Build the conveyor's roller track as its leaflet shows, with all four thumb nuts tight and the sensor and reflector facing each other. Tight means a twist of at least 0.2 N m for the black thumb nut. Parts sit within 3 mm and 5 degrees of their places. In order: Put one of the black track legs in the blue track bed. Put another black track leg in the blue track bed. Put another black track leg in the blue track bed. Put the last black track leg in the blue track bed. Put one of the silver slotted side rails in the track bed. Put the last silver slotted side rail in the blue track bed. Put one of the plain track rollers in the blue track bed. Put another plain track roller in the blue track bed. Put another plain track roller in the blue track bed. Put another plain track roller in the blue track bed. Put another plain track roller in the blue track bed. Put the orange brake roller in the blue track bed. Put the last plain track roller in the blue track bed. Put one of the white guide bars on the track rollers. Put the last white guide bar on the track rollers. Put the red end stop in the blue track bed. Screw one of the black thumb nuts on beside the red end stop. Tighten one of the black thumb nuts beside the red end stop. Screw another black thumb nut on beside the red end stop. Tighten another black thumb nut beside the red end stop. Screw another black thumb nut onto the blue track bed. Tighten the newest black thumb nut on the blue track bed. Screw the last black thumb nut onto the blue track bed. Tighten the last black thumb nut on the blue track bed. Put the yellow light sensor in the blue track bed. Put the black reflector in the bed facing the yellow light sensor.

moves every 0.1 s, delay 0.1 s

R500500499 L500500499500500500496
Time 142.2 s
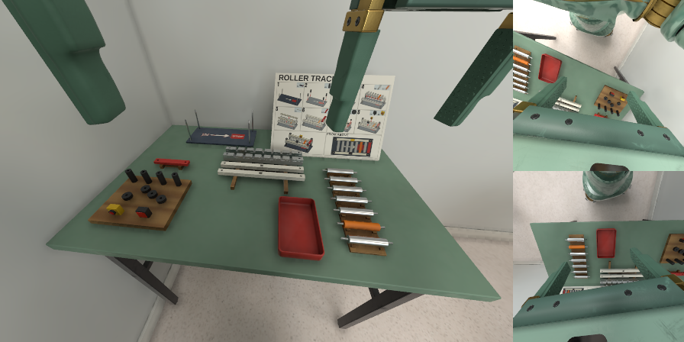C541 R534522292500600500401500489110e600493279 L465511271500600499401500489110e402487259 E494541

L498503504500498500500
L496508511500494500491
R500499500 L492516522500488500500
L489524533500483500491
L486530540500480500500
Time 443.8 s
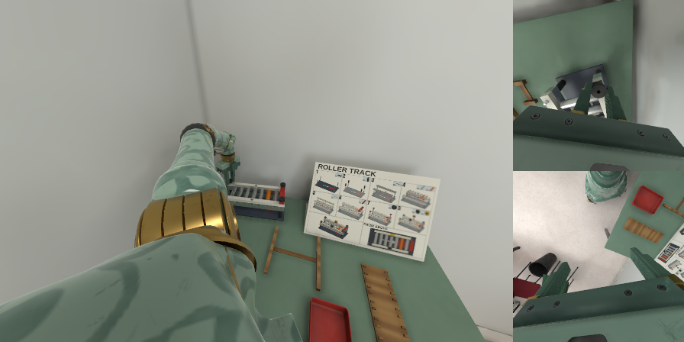C532 R588526216500600500468500595110e574494149 L466626429500600500571500571025e460545362 E572532

L500499502501553500500
L500499502501553500500
L500499502501553500500
L500499502500553500500
L501499502500541500500
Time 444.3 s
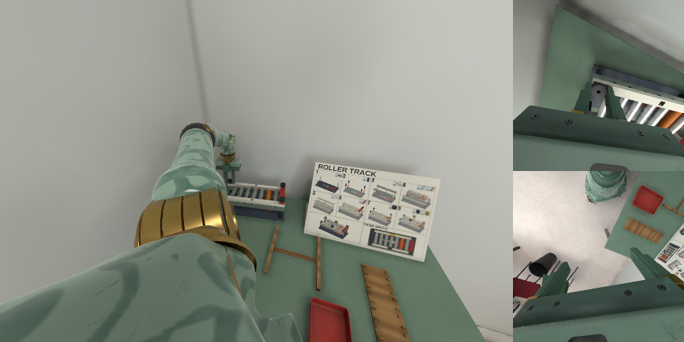C532 R588526216500600500468500595110e574494149 L466626428500600500598500480025e460544362 E572532

L501499502501520500500
hold
hold
L501499502501500499510
L501499502501500499508
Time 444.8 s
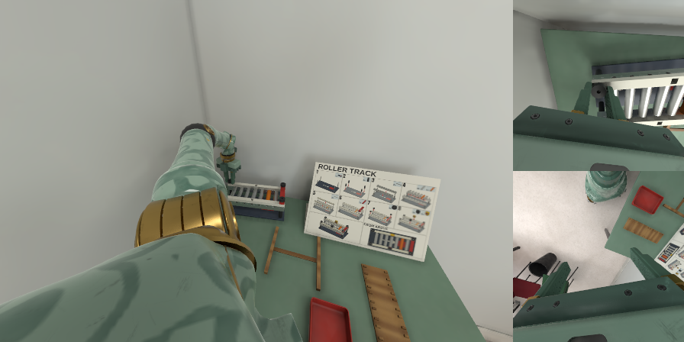C532 R588526216500600500468500595110e574494149 L466626429499600500589501454027e460545362 E572532

L501499501500499500500
L500499500
L499500499500496500500
L499500500500478500500
L500499500500459500500
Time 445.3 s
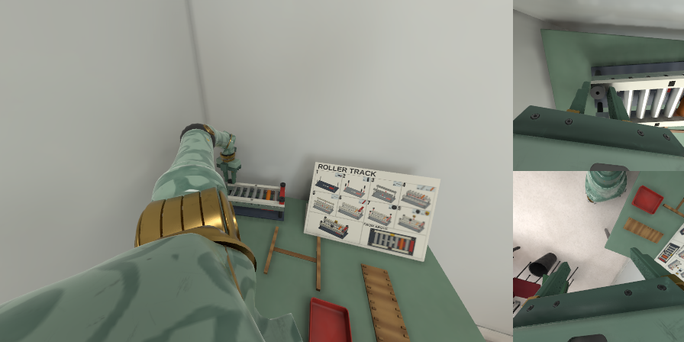C532 R588526216500600500468500595110e574494149 L466626429500600501591500459033e460545362 E572532

L500499500500449500500
L499499500500447500500
L500500499500447500500
L500500499500447500500
L500499500500447500500
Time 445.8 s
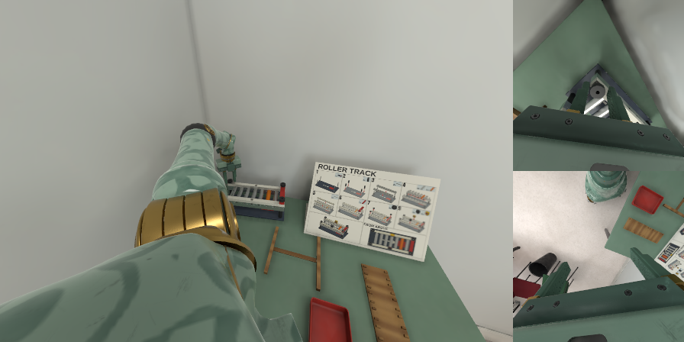C532 R588526216500600500468500595110e574494149 L466626429500600501587500550033e460545362 E572532

L500499500500448500500
L499500499500448500500
L499500499500447500500
L500500499500447500500
L500499500500447500500
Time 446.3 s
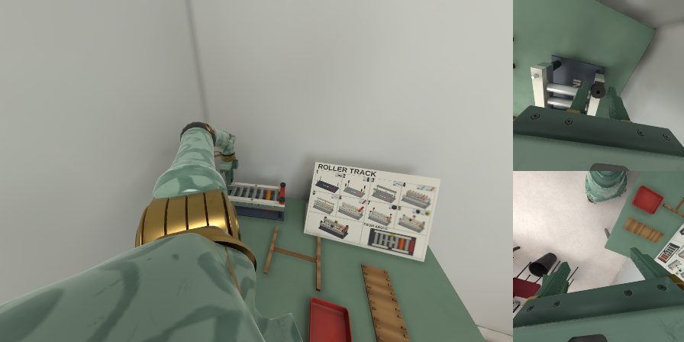C532 R588526216500600500468500595110e574494149 L466626429500600501507499600033e460544362 E572532

L500499500500447500500
L500500500500447500500
L500500499500447500500
L499500499500451499500
L499499500500469499500
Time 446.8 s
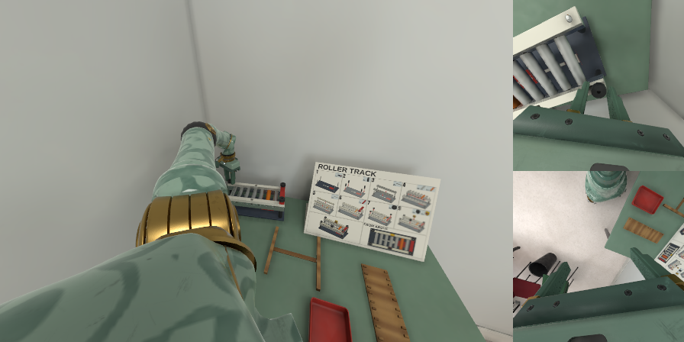C532 R588526216500600500468501595110e574494149 L466626429499600501421499561033e461544362 E572532

hold
hold
hold
L500500499500500500467
hold
hold
